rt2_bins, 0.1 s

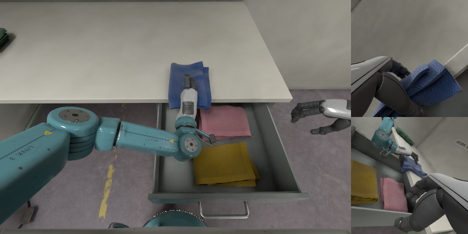R 418 -383 840, 13 20 -97, 52 82 24, 50, tips 15 15 125, 21 79 125, 4 80 125. L 574 -48 804, 85 -1 -53, -53 1 -85, 85, tips 15 3 125, 21 -95 126, 4 -98 125. Base. Head 0 57. Camera 177 0 1255, 54 0 -84, 0 -100 0

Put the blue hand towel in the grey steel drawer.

0 128 128 128 128 128 128 122 128 128 128 128 128 128 128 128 128 125 128 128 128 129 129 27 128 129 128 128 130 128 128 130 128 128 128 128 128 128
